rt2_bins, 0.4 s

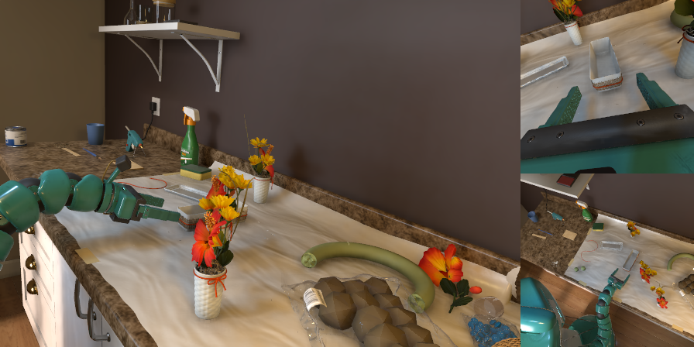R 560 287 56, 74 60 -31, 63 -78 0, 88. Camera 823 -552 380, -6 97 -25, 99 9 9

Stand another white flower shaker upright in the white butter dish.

0 147 146 116 134 121 135 62
